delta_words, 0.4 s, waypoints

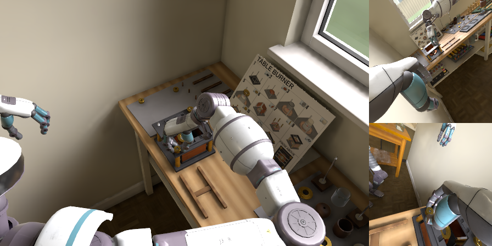R -26 969 739, 1 100 -1, -98 1 22, 15, tips 20 40 152, 34 79 154, 8 74 153. L -520 845 712, 1 100 1, -93 1 -36, 58, tips 21 -19 153, 30 -97 154, 6 -97 155. Base. Camera 1100, 0 75 66, 100 0 0

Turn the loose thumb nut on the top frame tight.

R left 2 up 2 near 2 tipaway 1 cw 39 tipleft 1 close 15t505527490i498486496m500490495 L left 1 tipaway 0 close 1t500500500i501500500m500500499 B500500500
